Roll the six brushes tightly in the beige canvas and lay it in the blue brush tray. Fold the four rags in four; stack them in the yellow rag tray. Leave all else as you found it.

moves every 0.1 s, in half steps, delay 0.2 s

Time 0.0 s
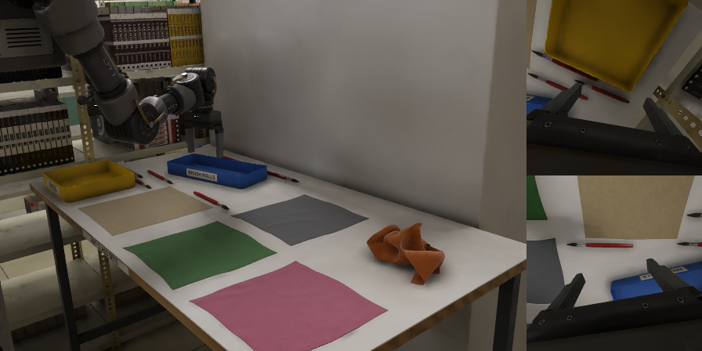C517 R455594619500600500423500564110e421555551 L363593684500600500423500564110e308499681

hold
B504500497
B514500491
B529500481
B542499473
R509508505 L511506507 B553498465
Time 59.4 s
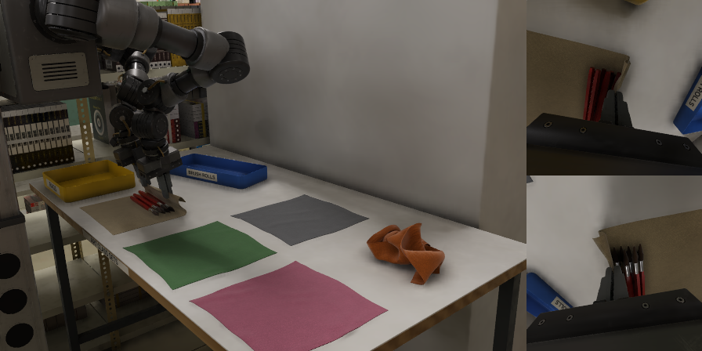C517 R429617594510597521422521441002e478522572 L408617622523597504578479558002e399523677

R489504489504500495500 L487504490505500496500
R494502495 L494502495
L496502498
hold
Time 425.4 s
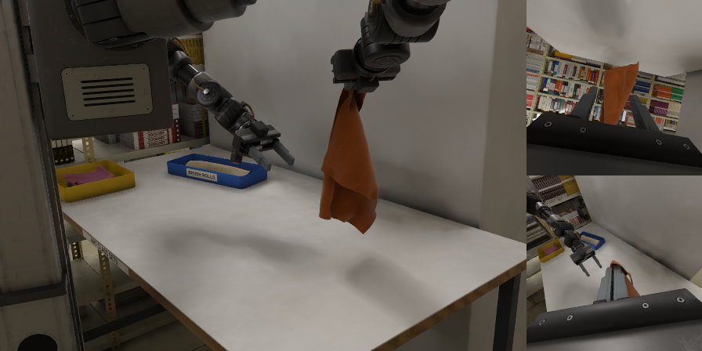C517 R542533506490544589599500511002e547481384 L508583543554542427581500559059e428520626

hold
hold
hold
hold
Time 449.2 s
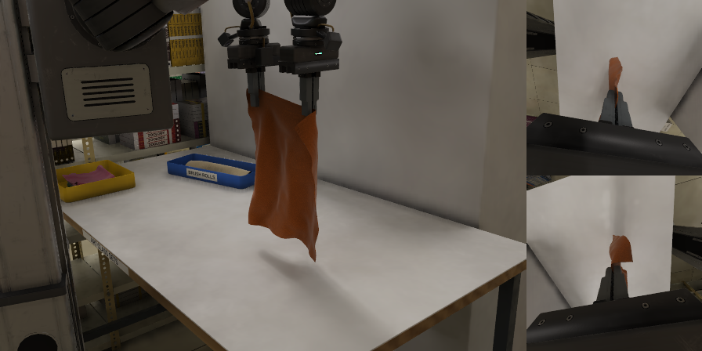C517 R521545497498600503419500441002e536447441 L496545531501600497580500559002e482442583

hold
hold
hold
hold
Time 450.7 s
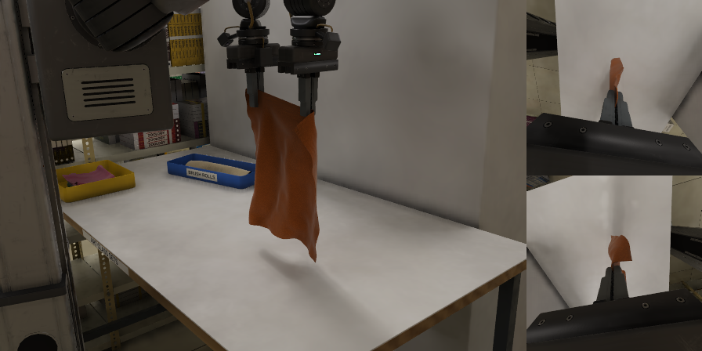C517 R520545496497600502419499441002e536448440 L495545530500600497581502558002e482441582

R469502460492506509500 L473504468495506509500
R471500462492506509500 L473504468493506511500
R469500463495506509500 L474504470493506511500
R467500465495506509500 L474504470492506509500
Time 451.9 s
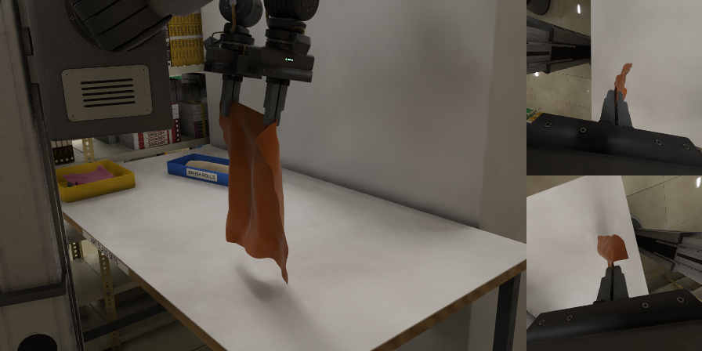C517 R501545476479598492416478451002e540449431 L480547512482597486585522547002e490446575

R462500471494504512500 L466502476493506511500
R461498472494504512500 L466502476493504511500
R464500473493504511500 L469502476496504511500
R470500478495504509500 L474502480496504508500
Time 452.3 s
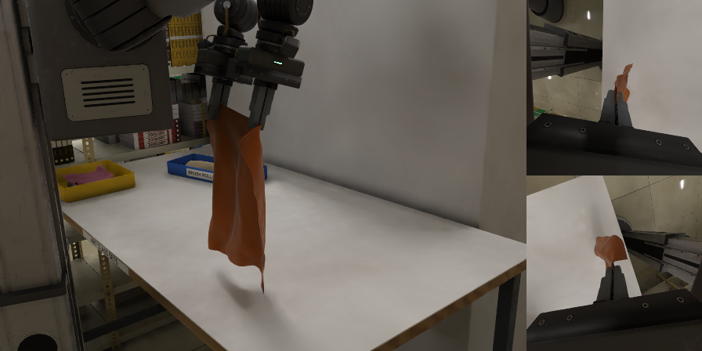C517 R494545470472595489416470454002e541451429 L473548507474595483585531543002e493448572

R478500484 L481500485495504506500
R485500491498502504500 L485500491496502505500
R488502494498500504500 L489502496498500504500
R488502494496500505500 L489504496498500504500
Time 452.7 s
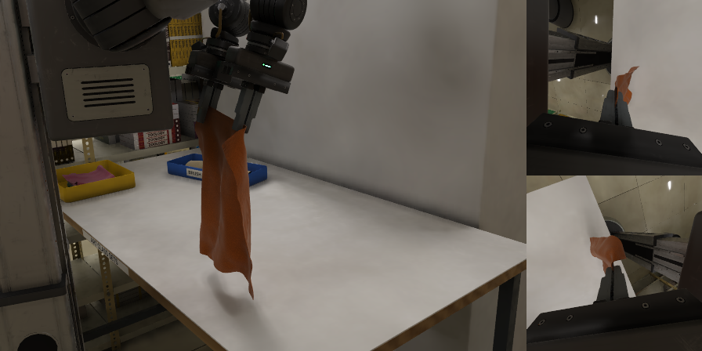C517 R488545466466593487417464457002e542453427 L468548503468593481584537540002e495451570

R487502493496500505500 L487504493498500504500
R487504493496500505500 L484502492498500504500
R487504493 L484502492498500504500
R488502494498500504500 L487502493498500504500
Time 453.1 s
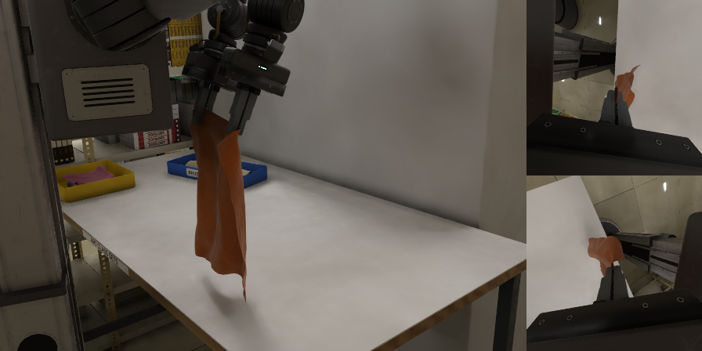C517 R485546465463592485418460458002e543454427 L466549502466592480583540540002e496453570

R489500496 L491502495498500504500
hold
hold
L500500500
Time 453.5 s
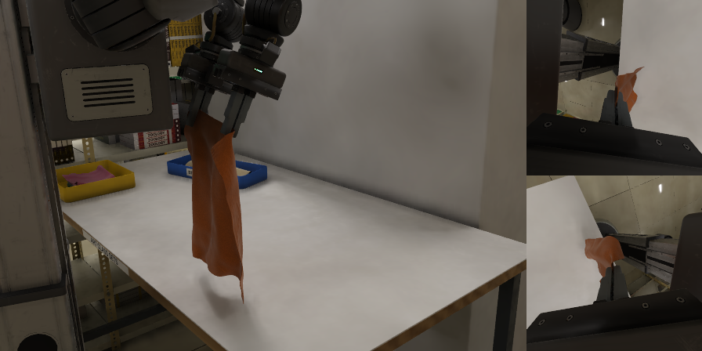C517 R483546464461591484419458459002e544455428 L463549500463591479582542539002e497454569

hold
hold
hold
hold
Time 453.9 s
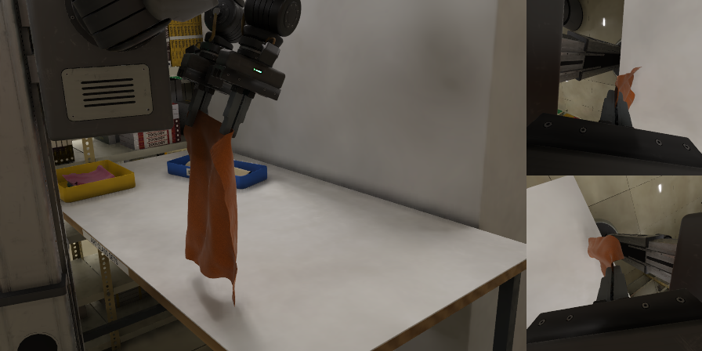C517 R483546463461591484419458459002e544455428 L463549500463590479582542539002e497455569

hold
hold
hold
hold
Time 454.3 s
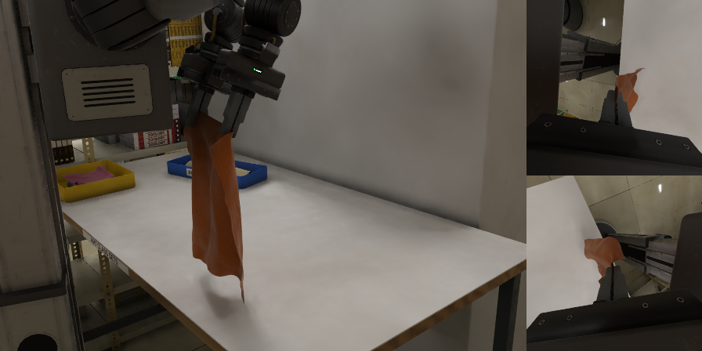C517 R483546464461591484419458459002e544455428 L463549500463591479582542539002e497455569

hold
hold
hold
hold
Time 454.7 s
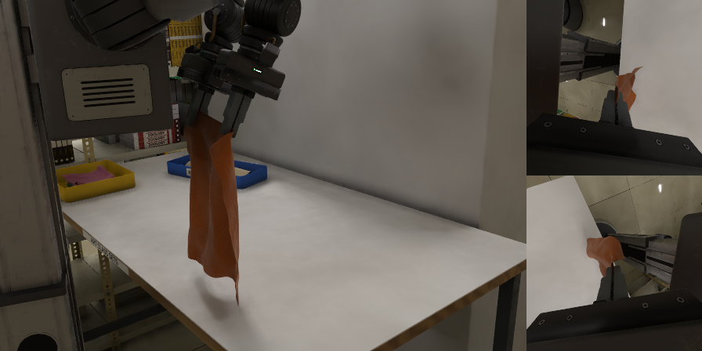C517 R483546463461591484419458459002e544455428 L463549500463591479582542539002e497455569

hold
hold
hold
hold
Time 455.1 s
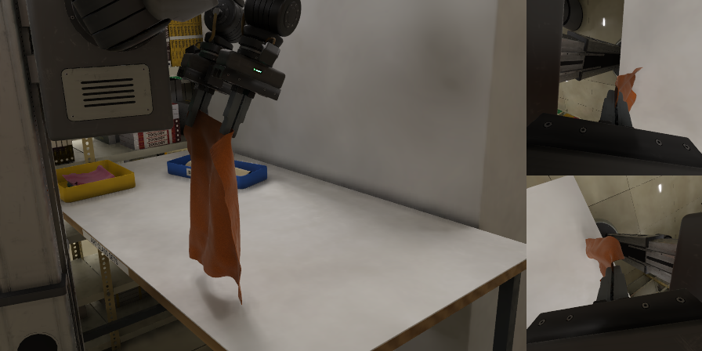C517 R483546463461591484419458459002e544455428 L463549500463591479582542539002e497455569

hold
hold
hold
hold
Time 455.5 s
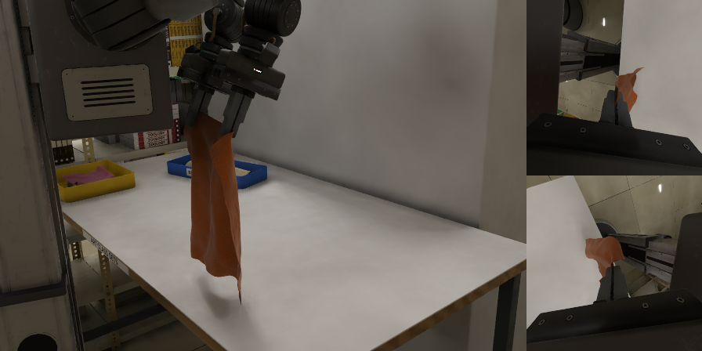C517 R483546463461591484419458459002e544455428 L463549500463591479582542539002e497455569

hold
hold
hold
hold
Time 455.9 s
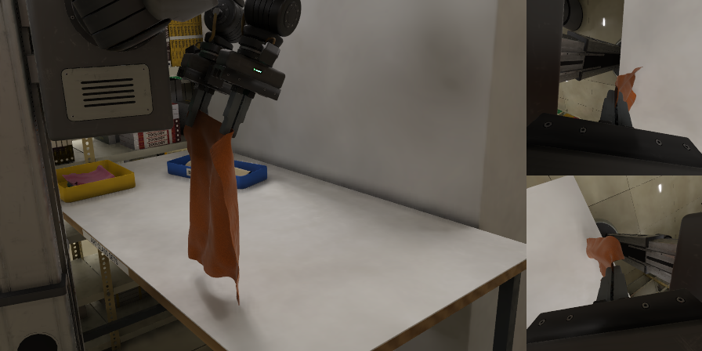C517 R483546463461591484419458459002e544455428 L463549500463591479582542539002e497455569

hold
hold
hold
hold
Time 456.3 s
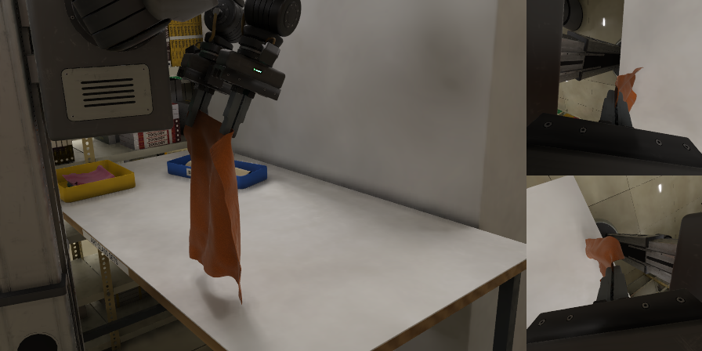C517 R483546463461591484419458459002e544455428 L463549500463591479582542539002e497455569

hold
hold
hold
hold
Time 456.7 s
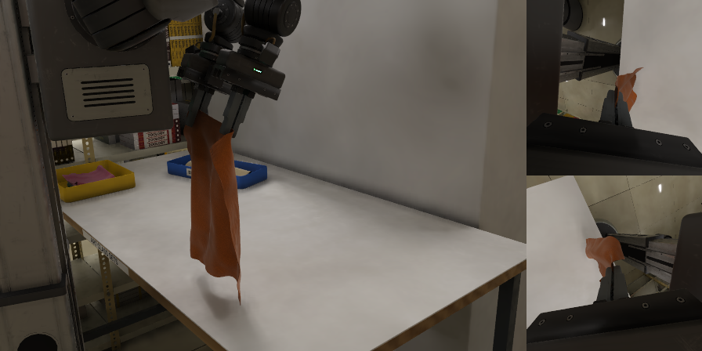C517 R483546463461591484419458459002e544455428 L463549500463591479582542539002e497455569

hold
hold
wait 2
R508508504 L508506504
R517514509 L517514509
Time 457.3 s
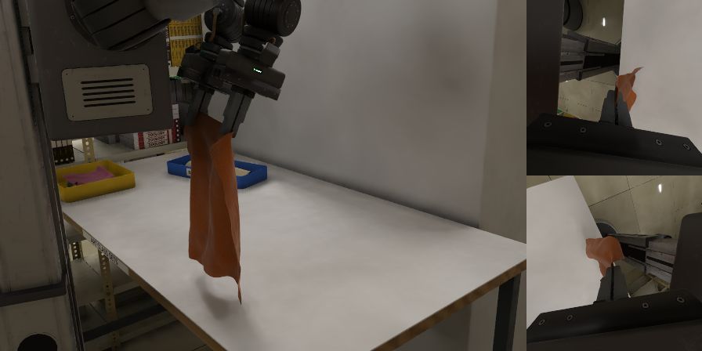C517 R483546463461591484419458459002e544455428 L463549500463591479582542539002e497455569

R528522514e504512505 L527522515
R533526517 L532528518
R536530517 L535530519e503520513
R533530517 L535530519
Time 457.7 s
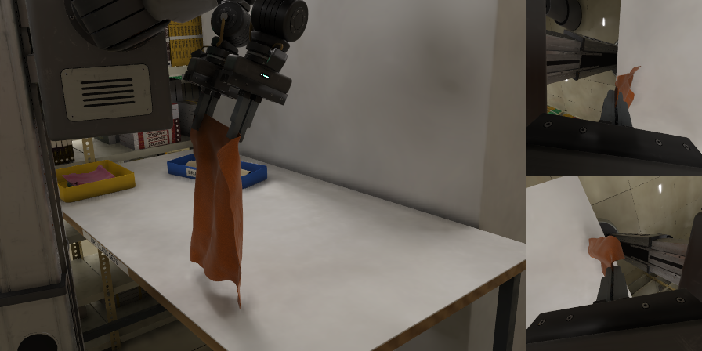C517 R488550466461591484419458459002e544458428 L468553503463590479582543539002e498458572

R533530517 L533530517
R533532517 L533532517
R535532519 L533532517500500497500
R533534517502500499500 L535534519
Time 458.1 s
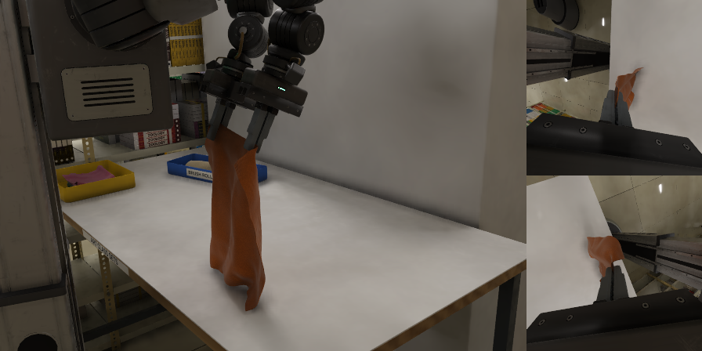C517 R493555469461590484419458459002e546461430 L474558506463590479582543539002e498461574

R533532517 L533532517
R532532515500500497500 L532532515502500499500
R532532515500500497500 L532532515
R532534515 L533534517500500497500
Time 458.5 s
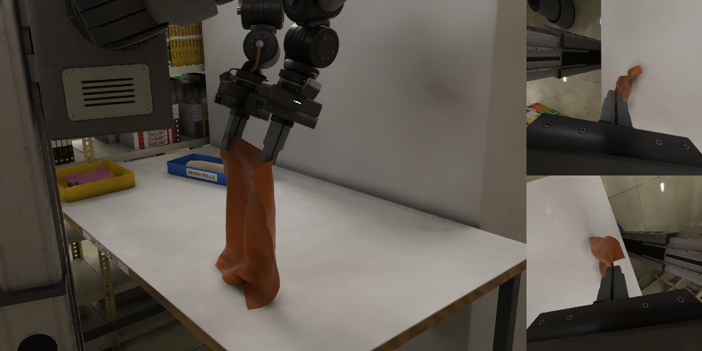C517 R500562472461591484419458458002e547466431 L480565509464591479582542539002e499467576

R532534515500500497500 L532534515500500497500
R532536515 L532536515e506518498
R531534517500500497500 L531536517502500499500
R531536517502500499500 L532534515
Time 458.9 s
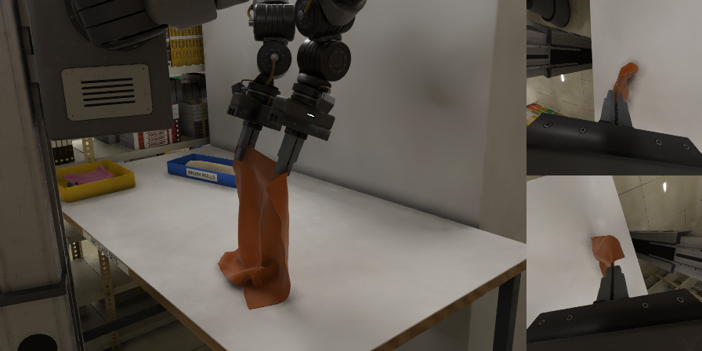C517 R507569475463591485419460458002e547471434 L487572512465591480583540539002e500471577

R532534515503500498500e498516514 L531534514500500497500
R532534515 L532534515
R531534517 L531536517500500497500
R531534517500500497500 L531534517
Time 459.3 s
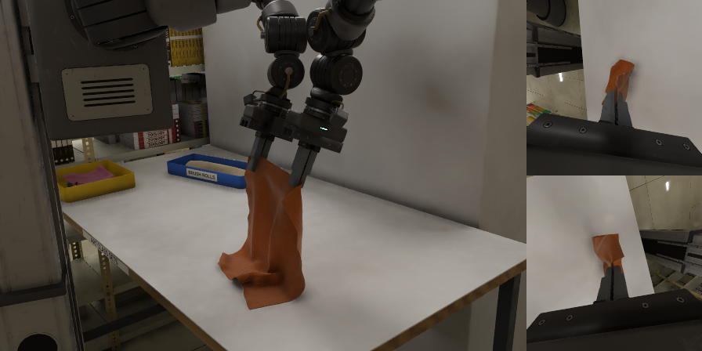C517 R513576478463592485418461458002e547475437 L493579515466592480583540540002e501475576

R532536515 L531536517502500499500
R531534514 L532536515502500499500
R529534515 L531534514e502540503
R531534517502500499500 L531534514500500497500
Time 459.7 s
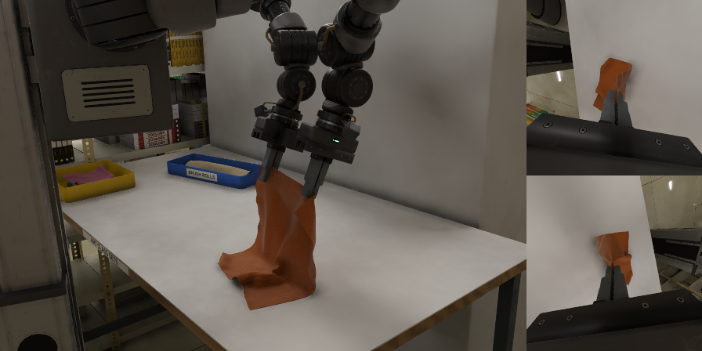C517 R519583482465592486418462458002e547479441 L499586519466592480583539540002e502480576

R531536517 L531534517
R531534517500500497500 L531534517
R531534514 L531534514502500499500e506532495
R531534517500500497500 L531536514e502540496
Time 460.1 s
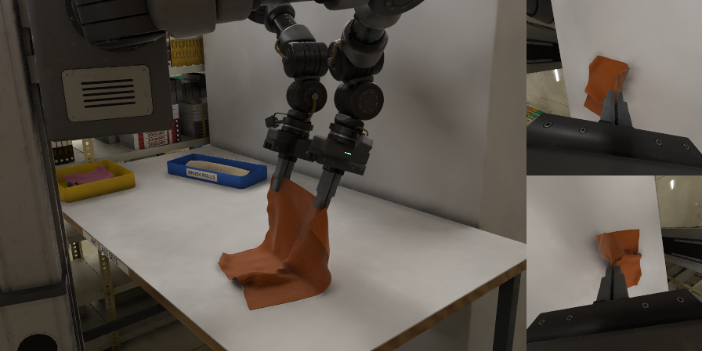C517 R525590485465593486418462457002e546485444 L506593522468593481584538540002e502487576

R532536515e495542514 L532536515500500497500e502538496
R531536517502500499500 L531536517500500497500
R531534517 L531534517
R531534517502500496500e491540517 L532534515e504534489
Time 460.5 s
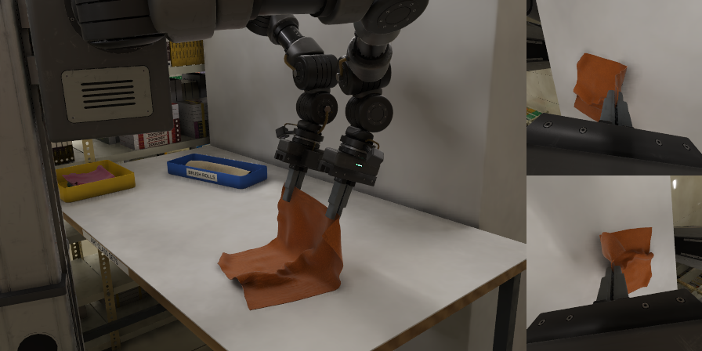C517 R532597488466593486417463457002e545491449 L512600525468593481584537540002e503494575

R529536515 L532534515502500499500e500538490
R531534517 L532534515
R532534515 L529536515502500496500
R531534517e478544524 L529534515
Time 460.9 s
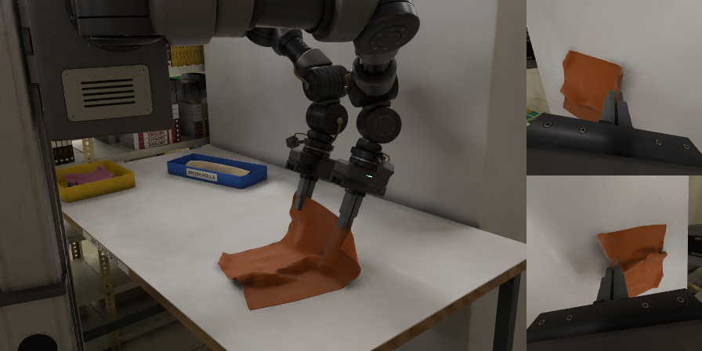C517 R538603491467594487417465457002e544499452 L518606528469593482584536540002e504500573

R524528512500500497500e483542521 L524528512
R517520509e485532517 L519520508e500524487
hold
R501504502 L501504502
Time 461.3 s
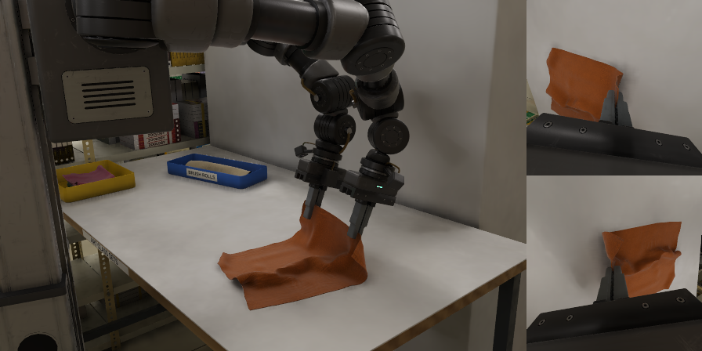C517 R544610494468594487417466457002e539508458 L524613531470594482585535540002e504506569

R498500501
hold
hold
hold
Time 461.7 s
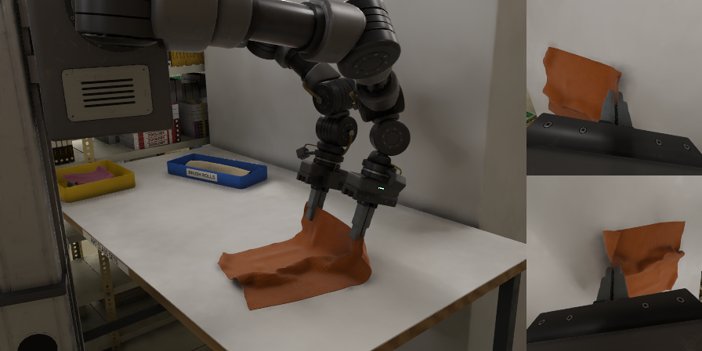C517 R544610494468594487416466457002e539509459 L524614531471594482585534541002e504508570

hold
hold
hold
hold
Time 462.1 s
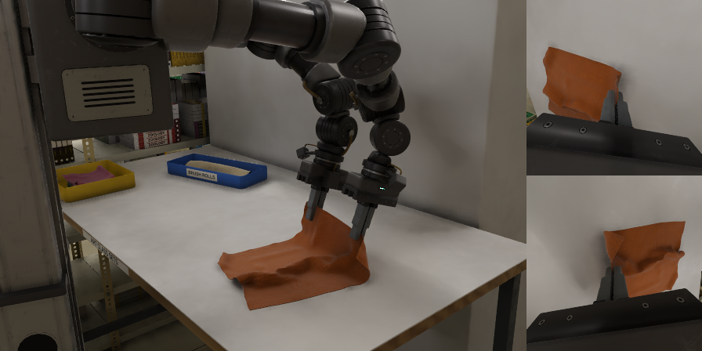C517 R544610494468594487416466457002e539509459 L524614531471594482585534541002e504507570

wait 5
R504504502 L505506504
R511510504 L511510504
R516518508502500499500e484528515 L516516508502500499500
R520520510 L520520510502500496500
R520522510502502496500 L521522511502500496500e499526488
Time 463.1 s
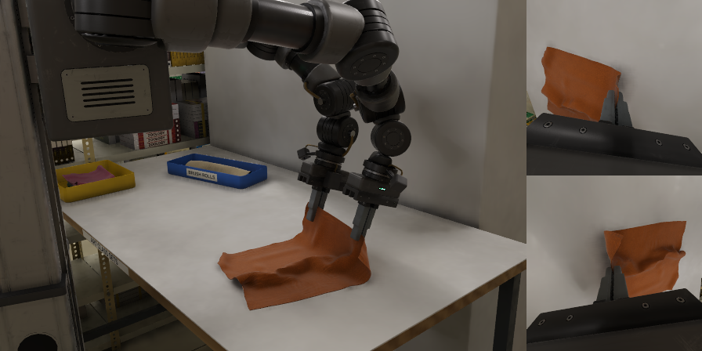C517 R545611495468594487416466457002e538509460 L525614531470594482585534541002e504508569

R521522511 L523522510502500496500e497528487
R521522511504500495500 L521524511502500496500
R523522513502500493500 L523524513504500495500
R524522512504500492500 L523522513504500492500
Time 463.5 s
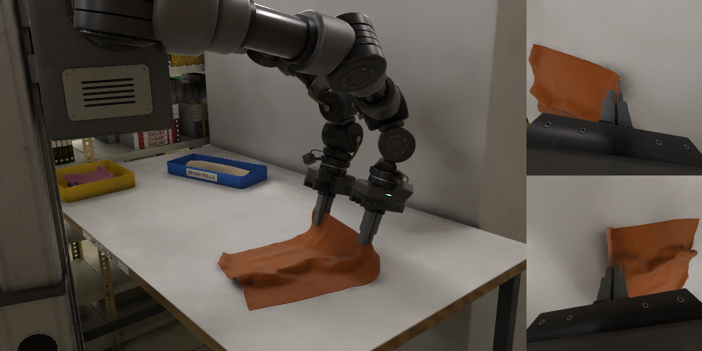C517 R549615496470595489416468457002e534515464 L529619533472595483585532541002e504513566

R521522511504500492500 L525520509505500491500
R520518510504500492500 L520516510504500492500e496518495
R513514507502500493513 L513512507502498493513e496518501
R509508505504500495500 L509508505501500494500e495510506
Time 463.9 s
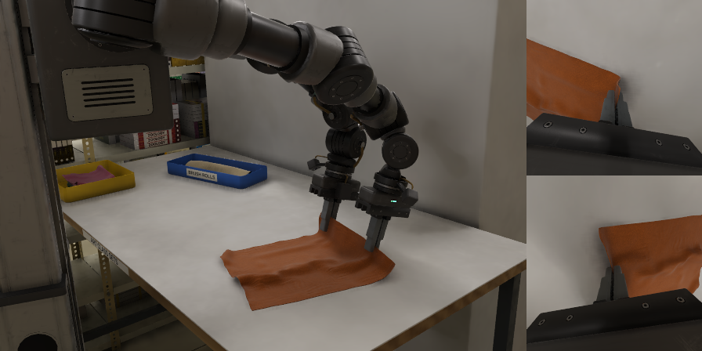C517 R553620499474596491414473456002e530520468 L534623536477596485587527542002e505516563

R506502505504500495522 L508502504504500495524
R507500502504502495500 L507500502504500495500
R508498501502502493504 L507498502504500495513
R514498505504500492500 L515498509504500492500
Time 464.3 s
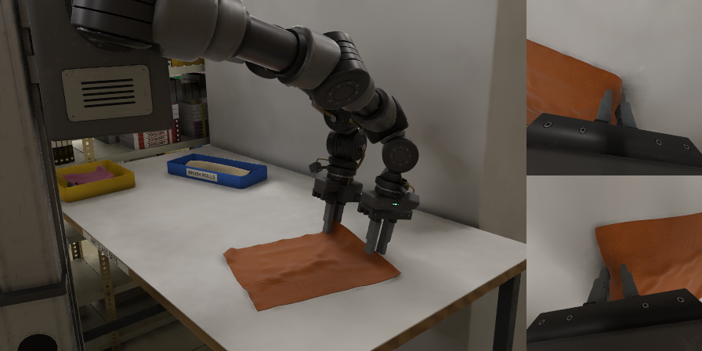C517 R555622500478597493413477456026e529521468 L536625537480597487587523542017e504518563

R520496512504500489500 L524496512506500488500
R525492513507500487500 L528492514506498485500
R525486513507500487504 L525486513507500487504
R521470507506500488500 L520470510506500488500
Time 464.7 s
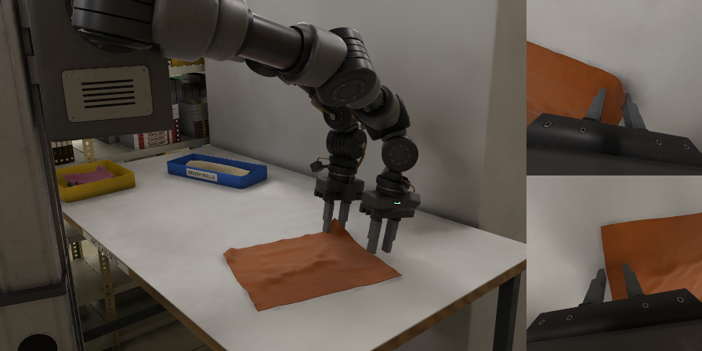C517 R558621501483598495412483456030e531520466 L539624538486598490589517543030e504517564

R511456504505500491500 L511458504505500491500
R504464502 L504466502
L500486500
R498498501500500500500 L500498500
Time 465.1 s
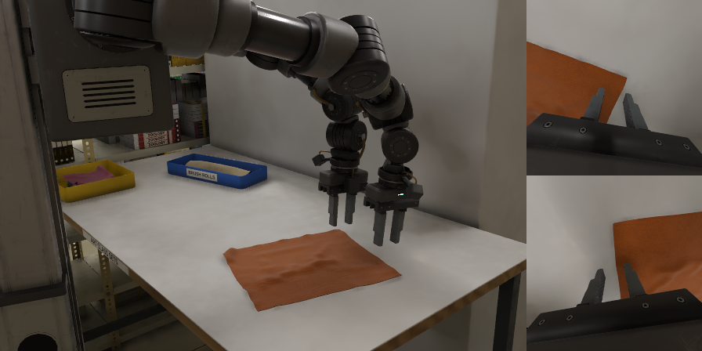C517 R562616503491600499411492455034e537514460 L543619540494600494589508544034e504513568

hold
R500500500
hold
hold
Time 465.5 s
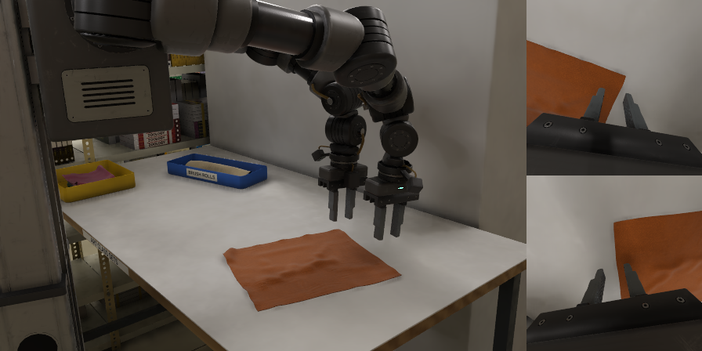C517 R562614503492600500411493455034e538512459 L543618540495600494589507544034e504511569

hold
R499500498
hold
hold
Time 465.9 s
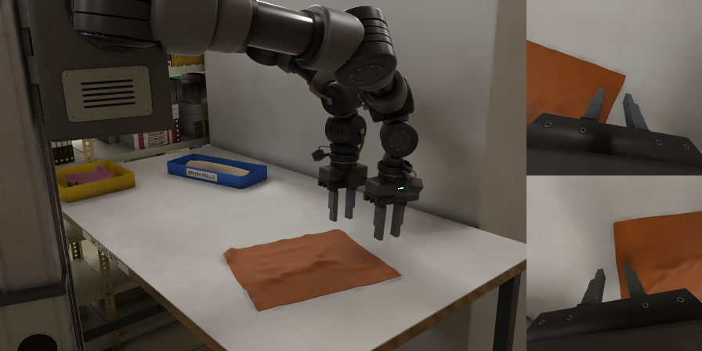C517 R562614503492600500411493455034e538512459 L543617540495600494589507544034e504511569

hold
R492486493499502498500 L494486495500500497500
R483474485500502497500 L487470490
R475458474501502494500 L477454483503502498500
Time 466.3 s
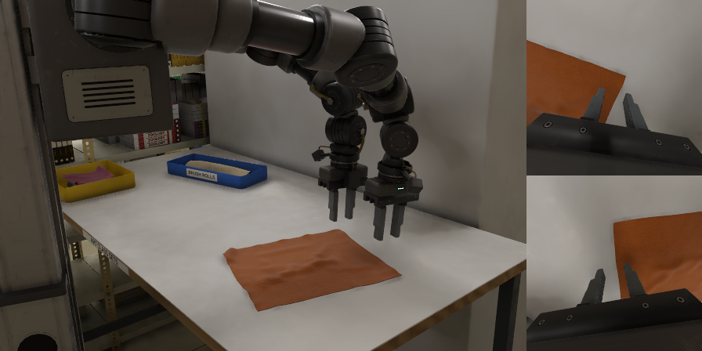C517 R562614503492600500411493455034e538512458 L543618540495600494589507544034e504511569

R466454466501502494503 L469446476505502496503
R461454462501502494500 L464446473505504496500
R455460462500504497500 L458452472503504498500e500462513
R449466461500504497500 L451460470503504498500
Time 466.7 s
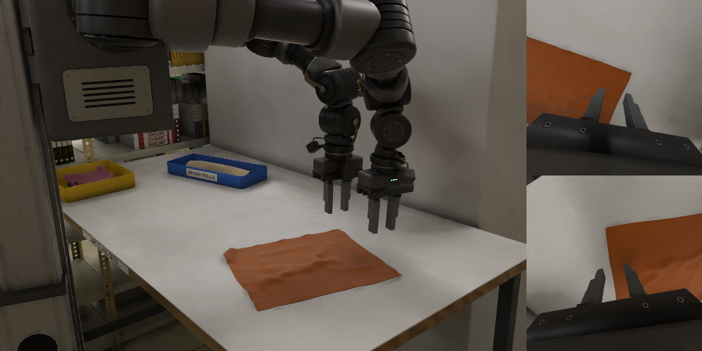C517 R558607499495600500410496456034e544505449 L539610537497600496590504543034e503506573

R447472460500504497500 L448464469503504498500
R445478459498504497500 L444470467
R444480460e508482468 L443472466502504499500
R442486461499502498500e507484477 L440482465503502500500
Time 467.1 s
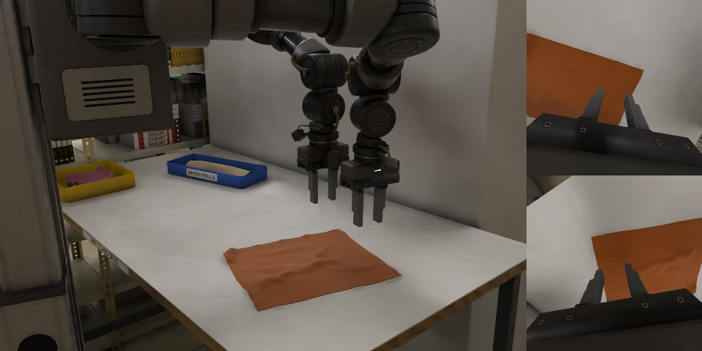C517 R547600490499600501409499459037e549500436 L529601531500600499591501541037e503498576

R439492464 L440488465
R436500463 L437498465e506502488
R439500467 L441498467
R448504472 L449504474
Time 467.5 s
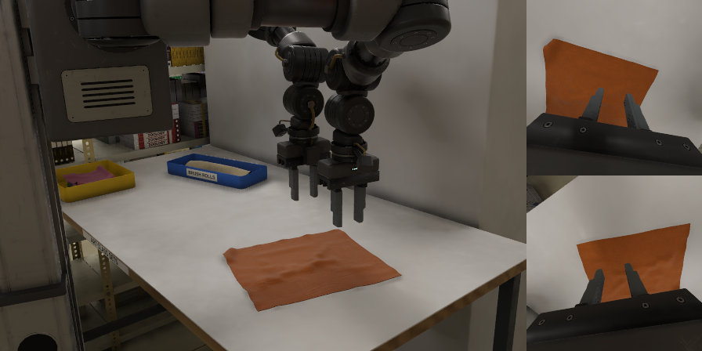C517 R537598484500600500408500460037e550498433 L519598525500600500592500540037e503498575

R462506481 L462504481500500500500
R481502489 L480502490
hold
hold
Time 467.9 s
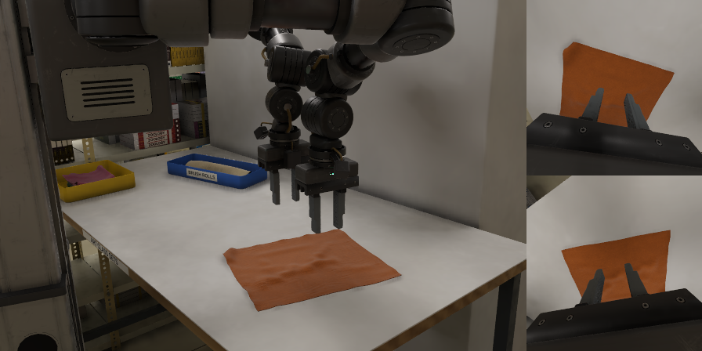C517 R527598478500600501408500460037e550499431 L509598519500600500592500540037e504499572

hold
hold
R500512503 L501512502500502500500
R501524504500502500500 L502524506
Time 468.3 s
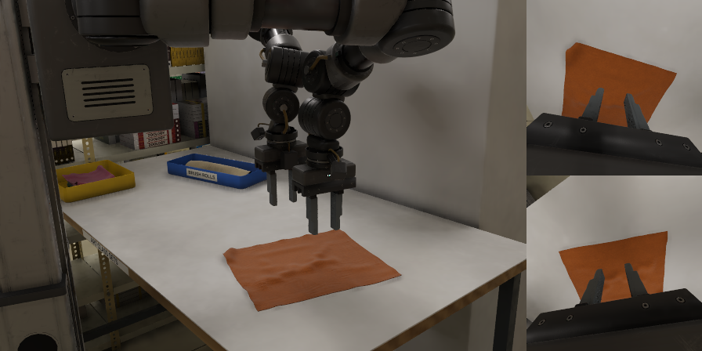C517 R526598478500600500408500460037e550499430 L508598519500600500592500540037e504499572

R501538507 L503538510500502500500
R502544509500504500500 L505544514500504500500
R499550508500504500500 L505550514
R499550508500504500500 L505550514500504500500
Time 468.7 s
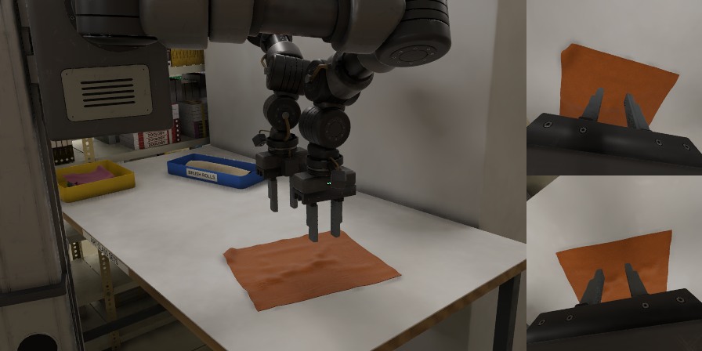C517 R526603478500600500408500461037e550503431 L509603520500600500592500539037e504502572

R501550507502504499500 L504550512500504500500
R501548507 L504548512500504500500e494528499
R499540506500502500500 L505538509
R501528504500502500500 L505528506
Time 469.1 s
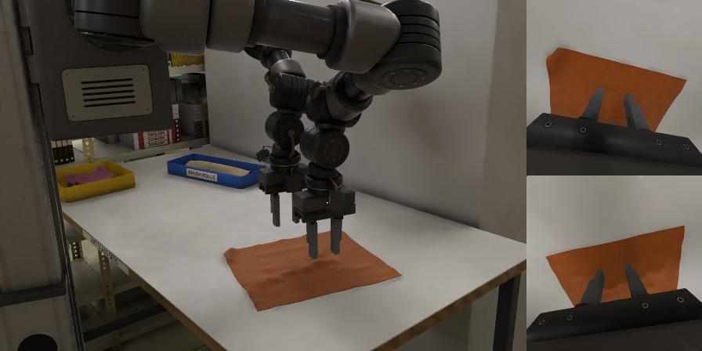C517 R526613480500600500407500464037e548511433 L510613523500600500593500536037e502509573

R500520503 L502520503499502498500
R501516502 L498518501
R500518500 L497518500
R500522500 L500522500
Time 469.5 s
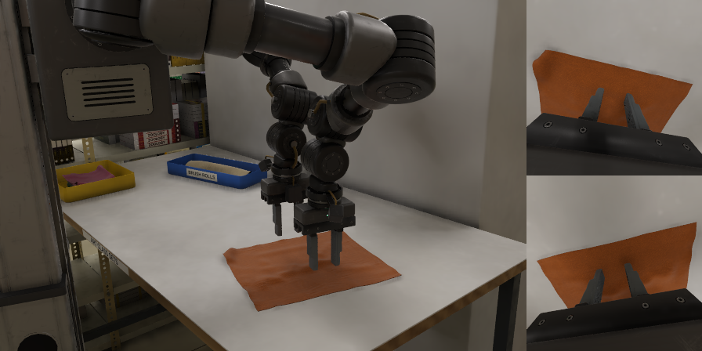C517 R526619481500600500406500465037e547516434 L511619524500600500594500535037e502513573

R499524498 L502524499
R500524500 L500524500
R500520500 L500518500
R498514501 L500514500
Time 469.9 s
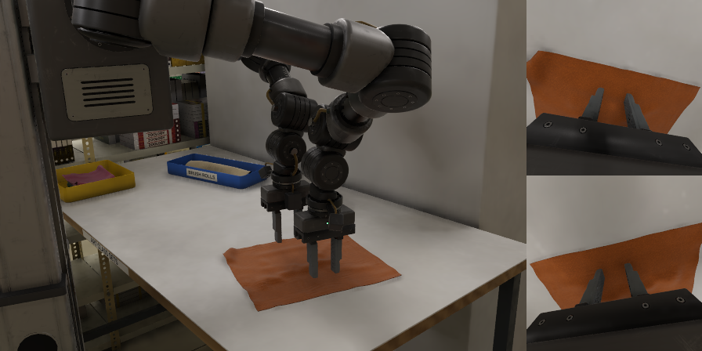C517 R526624481500600500406500465037e546520434 L510624524500600500594500535037e501517572

R500510500e498502507 L499512498
R500512500 L499512498
R500514500 L500514500
R500514500 L500514500
